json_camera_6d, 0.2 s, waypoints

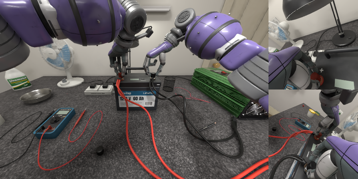R 93 -78 429, -1 88 47, -100 -4 5, 20, tips 15 31 124, 24 67 125, 6 65 125, -10 40 66. L -63 -80 426, 0 88 48, 63 37 -68, 18, tips 15 -30 125, 24 -62 126, 6 -63 126, -10 -40 66. Base. Head 0 29. Camera 347, 0 -88 -48
{"right": {"position": [0.093, -0.078, 0.429], "rotation": [-0.065, 0.471, -0.880, -0.998, -0.037, 0.054], "gripper": 0.020, "thumb": [0.015, 0.031, 0.124], "index": [0.024, 0.067, 0.125], "middle": [0.006, 0.065, 0.125], "ring": [-0.010, 0.040, 0.066]}, "left": {"position": [-0.063, -0.080, 0.426], "rotation": [0.780, -0.298, 0.550, 0.626, 0.375, -0.684], "gripper": 0.018, "thumb": [0.015, -0.030, 0.125], "index": [0.024, -0.062, 0.126], "middle": [0.006, -0.063, 0.126], "ring": [-0.010, -0.040, 0.066]}, "base": [0.000, 0.000, 0.000], "head": [0.000, 0.498]}

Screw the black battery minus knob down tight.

{"right": {"position": [0.093, -0.078, 0.428], "rotation": [0.012, 0.473, -0.881, -1.000, 0.002, -0.013], "gripper": 0.000, "thumb": [0.017, 0.054, 0.115], "index": [0.022, 0.055, 0.122], "middle": [0.006, 0.053, 0.121], "ring": [-0.010, 0.040, 0.063]}, "left": {"position": [-0.063, -0.079, 0.424], "rotation": [0.726, -0.328, 0.604, 0.687, 0.348, -0.637], "gripper": 0.000, "thumb": [0.018, -0.054, 0.115], "index": [0.022, -0.051, 0.121], "middle": [0.005, -0.051, 0.120], "ring": [-0.010, -0.040, 0.063]}, "base": [0.000, 0.000, 0.000], "head": [0.000, 0.498]}
